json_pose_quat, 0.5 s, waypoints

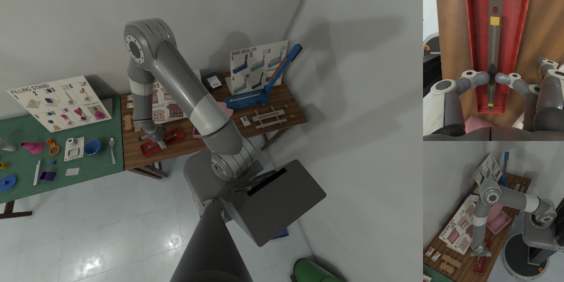R 455 236 31, 0 0 -100, 100 -4 0, 10, tips 0 -20 159, 30 95 176, 0 13 160, -30 97 176. Camera -12 128 913, 31 -19 -93, -51 -86 0
{"arm": {"position": [0.455, 0.236, 0.031], "rotation": [0.000, 0.722, 0.692, -0.003], "gripper": 0.010, "thumb": [0.000, -0.020, 0.159], "index": [0.030, 0.095, 0.176], "middle": [0.000, 0.013, 0.160], "ring": [-0.030, 0.097, 0.176]}}

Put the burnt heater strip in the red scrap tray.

{"arm": {"position": [0.455, 0.235, 0.023], "rotation": [0.001, 0.722, 0.692, -0.002], "gripper": 0.015, "thumb": [0.000, -0.023, 0.159], "middle": [0.000, 0.016, 0.161], "ring": [-0.030, 0.096, 0.176]}}
